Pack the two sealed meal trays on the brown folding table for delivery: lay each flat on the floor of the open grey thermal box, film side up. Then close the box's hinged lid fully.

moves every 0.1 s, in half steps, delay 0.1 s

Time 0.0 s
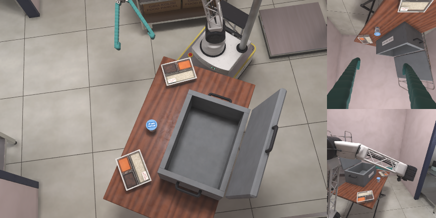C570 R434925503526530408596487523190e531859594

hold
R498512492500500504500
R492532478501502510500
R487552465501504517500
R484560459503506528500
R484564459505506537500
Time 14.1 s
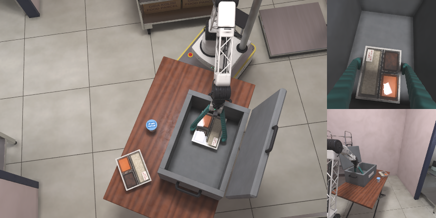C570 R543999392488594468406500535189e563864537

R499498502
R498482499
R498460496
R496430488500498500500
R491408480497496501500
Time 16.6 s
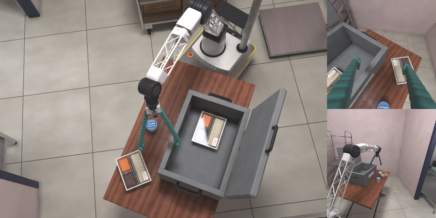C570 R464970357507586449401501487190e525874523

R396528473490486501500
R398540470491486499500
R402548470491486499500
R407556471493488500500
R415564469493488500500
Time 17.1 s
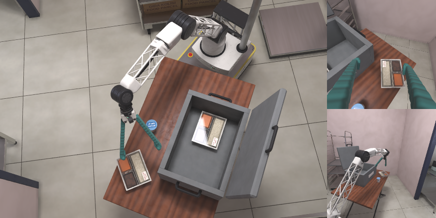C570 R437980350516582445404501473190e502889510

R422572466491490499500
R430580464491492499500
R443582466493492500500
R464574472496494500500
R485556479
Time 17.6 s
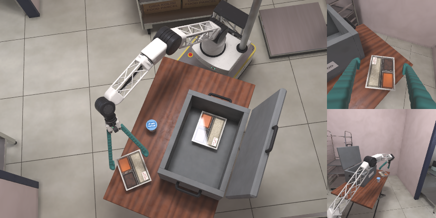C570 R419999341523580444407501463190e482908497

R499526487
R500510496
hold
hold
R504520493
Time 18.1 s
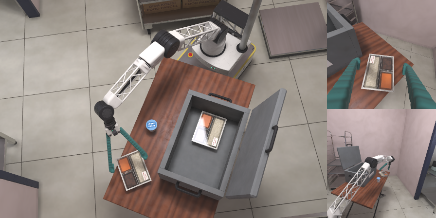C570 R418999339523579443407500463190e479912495

R508544484
R512570474
R511578472
R511578472
R509566475
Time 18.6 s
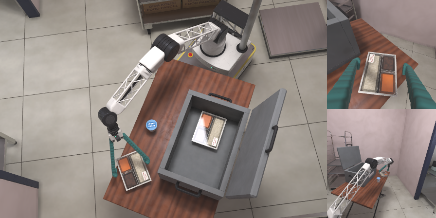C570 R421999334523579443407501463190e479916491

R509552479
R508544484
R505528489
R503518492
hold
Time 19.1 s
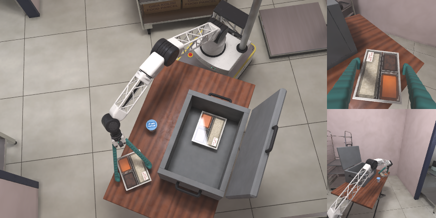C570 R422999329523579443407500463190e478921486

hold
hold
hold
R500500500500500500462
hold
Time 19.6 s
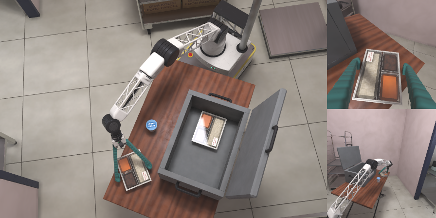C570 R422999329523579443407500463190e478921486

hold
hold
hold
hold
hold
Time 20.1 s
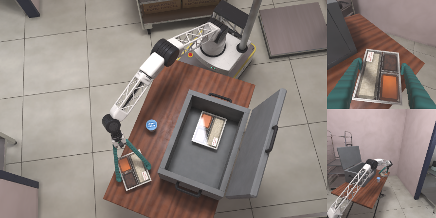C570 R423999329523579443407500463173e478921486

hold
hold
hold
R500498500
R500482500
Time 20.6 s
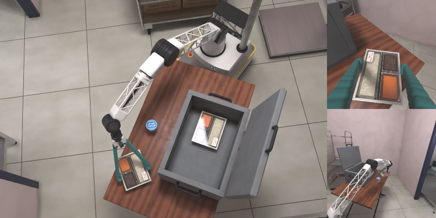C570 R423999329523579443407501463171e478921486

R502458501
R502428501
R502402501
R506390499501502503500
R507384500499504502500
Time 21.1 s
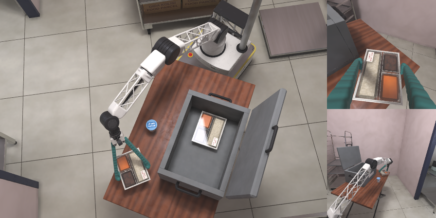C570 R423999329522579443407500464171e481917488

R510384499
R512384500498502499500
R517386499498504499500
R524388499498506499500
R533390500500508500500
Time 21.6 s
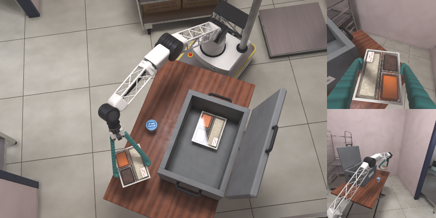C570 R426988328520579442406500467171e484913490

R542394501500510500500
R556400502500512500500
R568412506499516502500
R587430506500518500500
R599446509502520501500
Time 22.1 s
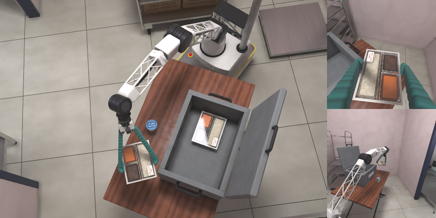C570 R441963329513578439402500479171e497900496

R606464509503522499500
R611472509503522499500
R612480510504522500500
R612484510504520500500
R611488509503520499500
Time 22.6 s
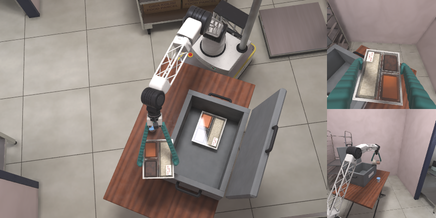C570 R469956331499578438400499500171e524881511

R609490511504520498500
R612492510504520498500
R613494509504520498500
R612502510501520498500
R610508514502520497500
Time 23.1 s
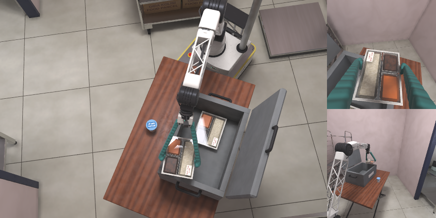C570 R498955333486578440402499521171e545872521

R602524511502520497500
R591538511502518497500
R561544506502510497500
R530538505502504497500
R507524504
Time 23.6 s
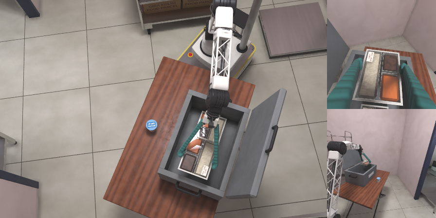C570 R521963335477578442407499536171e559869524

hold
hold
hold
R500520500
R502548501
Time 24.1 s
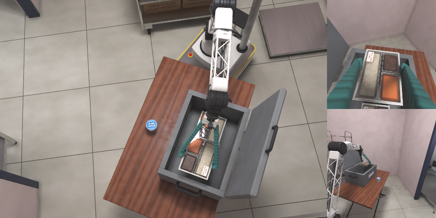C570 R521966336478579442407500536171e558869524

R500580500
R502594501
R502604501
R501604503
R500600504
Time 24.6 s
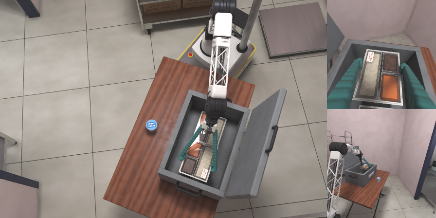C570 R521990335477578442407500536171e558871520

R500598504
R501588503
R501576503
R501566503
R501556503
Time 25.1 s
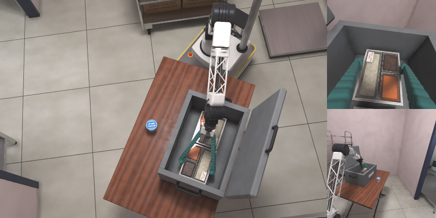C570 R521999335478578442407500536171e557874512

R499542502
R500536504
R501526503
R501514503
R501504503
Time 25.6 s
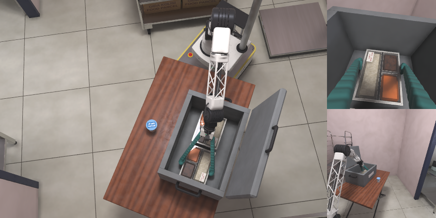C570 R521999335478578442407500536171e557877507

hold
hold
R502498501
hold
hold
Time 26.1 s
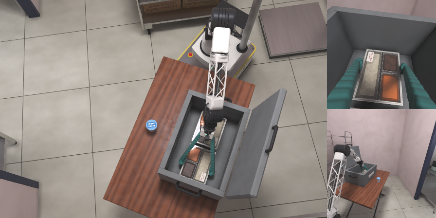C570 R521999336478579442407500536171e557877507

hold
hold
hold
hold
hold
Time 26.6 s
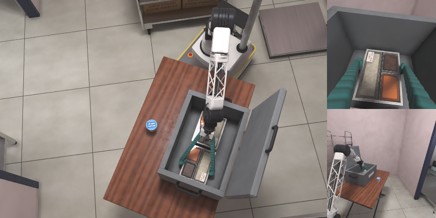C570 R521999336478579443407500536171e557877507

R499496502500500500500
hold
hold
hold
R500500500500500500519
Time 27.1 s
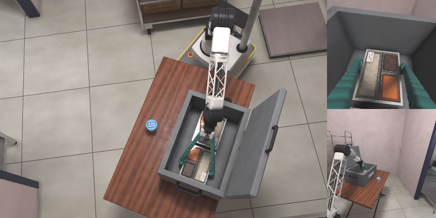C570 R521999336478579442407500536171e557877507

hold
hold
hold
hold
hold
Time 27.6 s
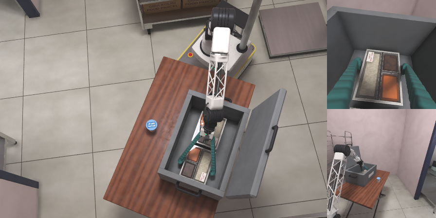C570 R521999335478579442407500536189e557877507

R500496500
R500476500
R500450500
R504418500
R511400502
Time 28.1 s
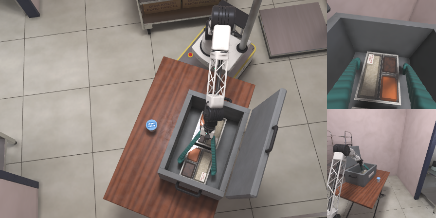C570 R521999335478579442407500536190e557876509

R517386504
R518386505
R521388504
R523386505498500499500
R525388506
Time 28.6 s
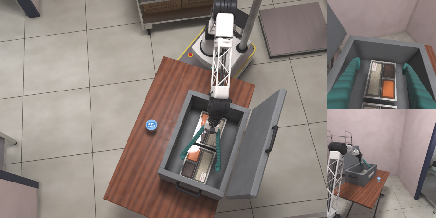C570 R526988337478579442407500536190e559871520

R525386509498500499500
R528388508
R530388510497500498500
R528388511498500496500
R526388515498500496500
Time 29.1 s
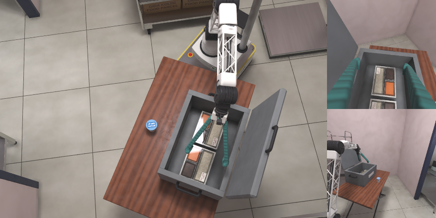C570 R533958339479578441407502536190e562867528

R526392515498500496500
R527388517
R529390518496500495500
R529392521496500495500
R528390523494500494500
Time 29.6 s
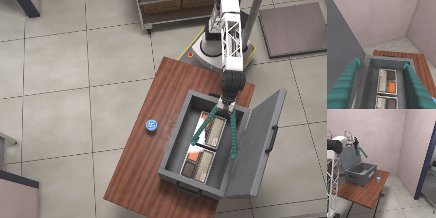C570 R541929344482578440407506536190e564865534

R531392522494500494500
R533392523495500492500
R540394523495500492500
R546398520495500492500
R554398520495500492500
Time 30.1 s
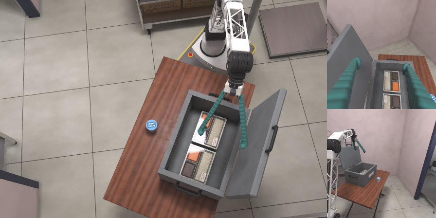C570 R550900350486576437408513536190e565864538

R556402517495498492500
R561406516495498492500
R567408515495500492500
R575412513497500491500
R578418512497498491500
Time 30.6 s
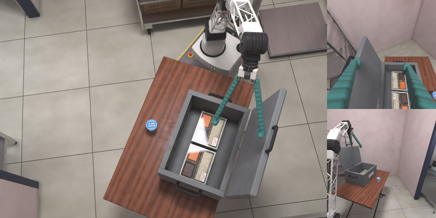C570 R569872355492575434409521536190e570866531

R580422513497498491500
R587426516497498491500
R593436517497500491500
R599452521495500490500
R599470521497498491500
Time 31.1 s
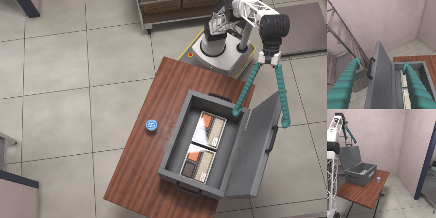C570 R589855360497573432411529535190e577871520

R578490512498498492500
R552514498500498493500
R523512498
hold
hold
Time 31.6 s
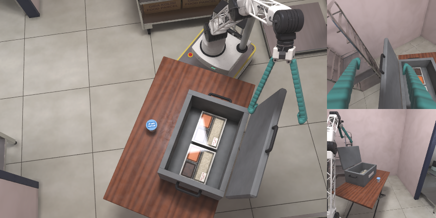C570 R604854362500572431412534534190e583870522

hold
hold
hold
R499508490500500500460
R499520480500500500460
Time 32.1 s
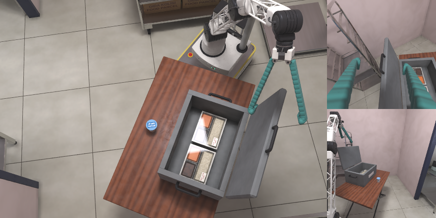C570 R604854362501572431412534534190e582870522

R499532468500500500460
R498534466
R499540461498500499460
R499540461498500499460
R498534466498500499460
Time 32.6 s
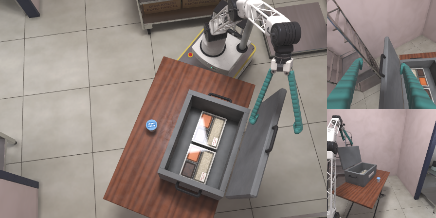C570 R604864353501572431412534534164e582871521

R502532468500500500460
R500528474499500502460
R502526475499500502460
R500518481498500499460
R499516483498500499460
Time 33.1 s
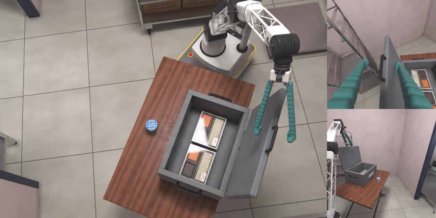C570 R604872345501572431412534534115e581872519

R498510489500500500460
R500508493500498500460
R500504496500500500460
R499498502500500500461
hold
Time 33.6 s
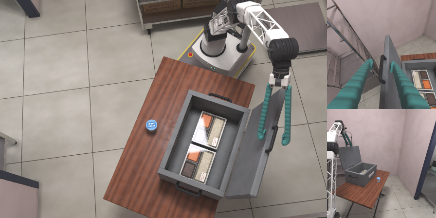C570 R604874343501572431412534534074e581872519

hold
hold
hold
R500500500498500499460
R500500500498500499460
